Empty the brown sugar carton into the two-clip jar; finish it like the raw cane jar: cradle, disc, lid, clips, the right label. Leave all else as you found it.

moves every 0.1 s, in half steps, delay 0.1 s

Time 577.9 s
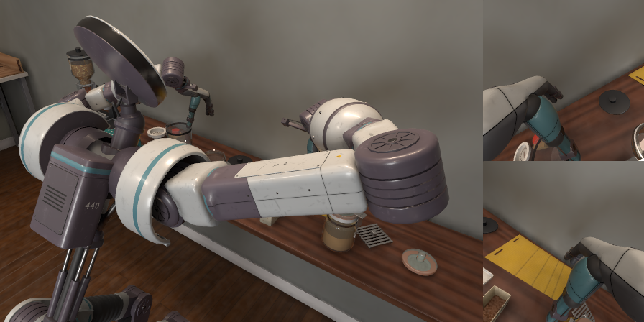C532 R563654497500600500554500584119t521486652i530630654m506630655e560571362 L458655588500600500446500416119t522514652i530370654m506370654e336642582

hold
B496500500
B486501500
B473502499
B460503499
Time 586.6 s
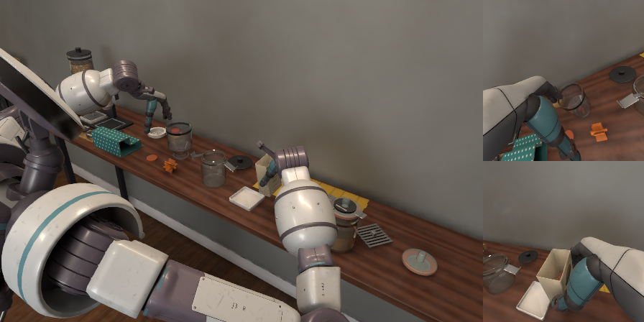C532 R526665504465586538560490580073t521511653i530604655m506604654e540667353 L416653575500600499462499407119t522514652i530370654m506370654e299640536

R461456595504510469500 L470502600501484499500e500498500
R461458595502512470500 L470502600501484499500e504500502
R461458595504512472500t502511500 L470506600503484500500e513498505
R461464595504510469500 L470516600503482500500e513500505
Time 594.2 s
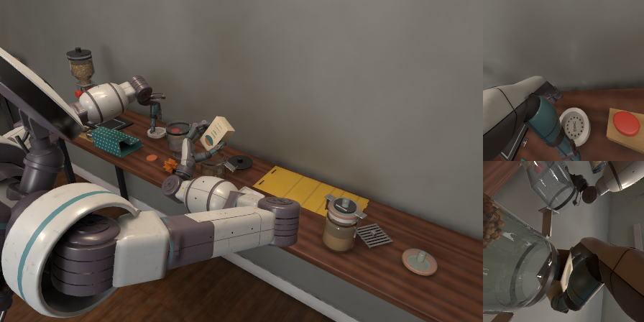C532 R475654547583460540445459573073t522511654i530604655m506604654e526656431 L396689646500600500502500400119t522513652i530371654m506370654e314649538

L504542499t500496501i500505501
L503542500t500494501i500507501m500505500
L501534499t500493501m500505500
L499524499i500504500m500505500
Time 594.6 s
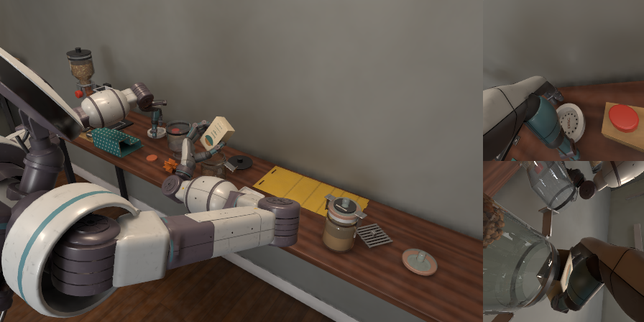C532 R475654547583460540445459573073t522511654i530604655m506604654e526656431 L396698646500600500502500400108t522506653i530379655m506377654e314652537

L500512500t499496500i500503500m500505500
L500506500t500497500i500503500m500505500
Lt500497500i500503500m500505500
Lt500497500i500503500m500505500
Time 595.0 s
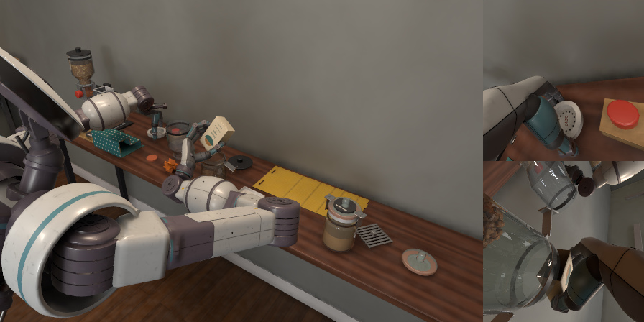C532 R475654547583460540445459573073t522511654i530604655m506604654e526656431 L396700645500600500502500400099t522502654i530383655m506382654e314653537

Lt500497499i500503499m500505500
Lt500497499i500503499m500505500
Lt500496500i500504500m500505500
Lt500498500i500506500m500505500
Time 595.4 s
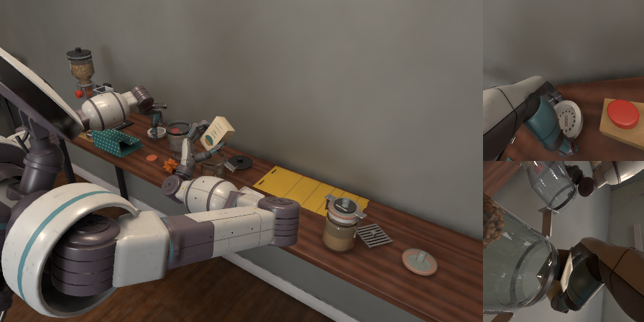C532 R475654547583460540445459573073t522511654i530604655m506604654e526656431 L396700645500600500502500400089t522498653i530388654m506390654e314653537

Li500502500m500499500
Lt500494501i500502501m500501500
Lt500488501i500504501
Lt500486501i500508501m500504500
Lt500488500i500508500
hold
R500500500500500503500
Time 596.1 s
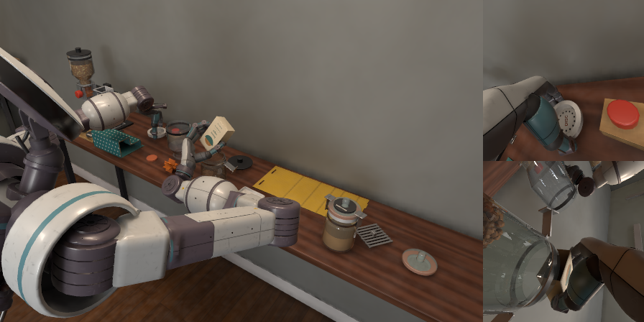C532 R475654547583460540445459573073t522511654i530604655m506604654e526656431 L396700645500600500502500400087t522496653i530388655m506389655e314653537

R506500500500500508500
R510498499500500514500e501500499
R516496499502500523500e502504496
R521494499502500531500e502510493
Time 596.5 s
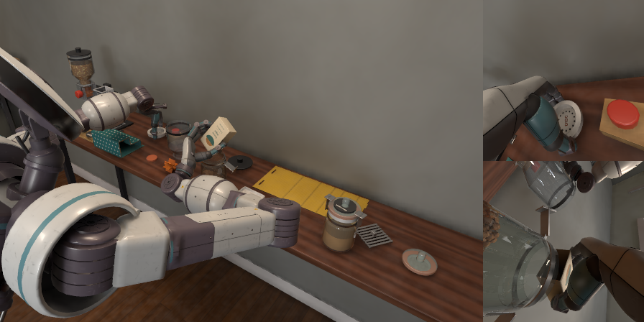C532 R477654547586469540450453573073t522511654i530604655m506604654e526657430 L396700645500600500502500400087t522496653i530388655m506389655e314653537

R524496499502500534500e502512490
R526496498502500537500e503512489 L500498500
R526494498502500537500 L500488500
R526494498502500537500 L500472500
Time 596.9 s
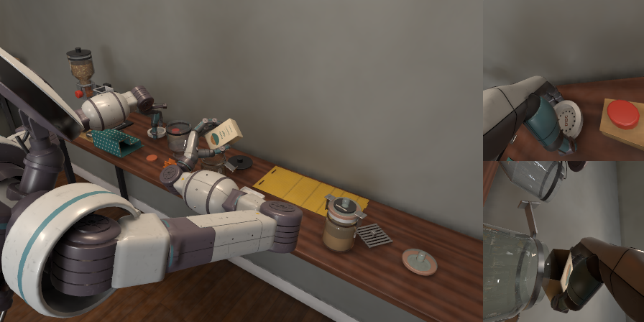C532 R483654547592493539464441572073t522511654i530604655m506604654e526660428 L396699645500600500502500400087t522496653i530388655m506389655e314653537

R526494498502500537500 L500446500e498474507
R527496499502500537500 L501426499e500464508
R526496498503500535500 L507408493500502500500e500462508
R523498498502500537500 L516400482500506500500
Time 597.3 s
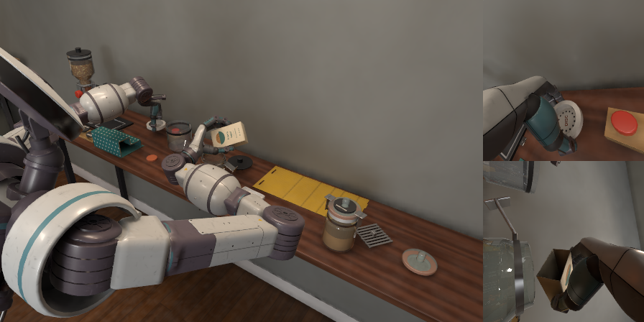C532 R489654547590518540482432571073t522511654i530604655m506604654e527662425 L397684645500600500502500400087t522496653i530388655m506389655e314646539

R523500498500500535500e503506489 L529406464500510500500
R524496499502500534500e505504487 L541416447499512501500
R521498499502500537500e505508487 L548426438499514501500
R523502498502500537500e503510486 L554432435500516500500
